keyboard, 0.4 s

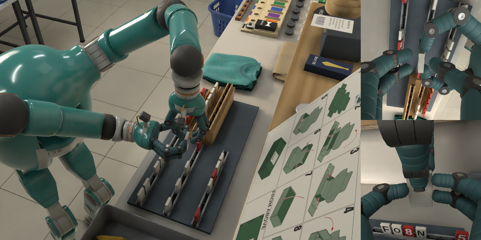R 23 721 653, 97 0 -22, -22 2 -97, 26, tips 0 -23 129, 12 20 130, -12 21 130. L 18 696 654, 2 100 0, -97 1 25, 21, tips 0 20 145, 12 -19 146, -12 -19 146. Camera 963, 0 70 71, 100 0 0

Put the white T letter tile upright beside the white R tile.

R> x15 thumb 0 0 1 index 0 -1 0 middle 0 -2 1 L> f2 x1
